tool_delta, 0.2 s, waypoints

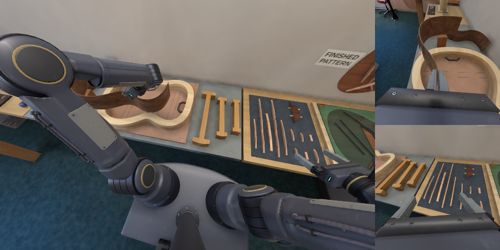R 476 484 146, -10 58 81, 99 0 12, 110. L -304 471 454, -76 62 20, 26 0 97, 4. Base. Head 13 60. Camera 1534, 0 87 50, 100 0 0

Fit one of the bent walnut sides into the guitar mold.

R499501500500500500500 L500500499500500500496 B509460508
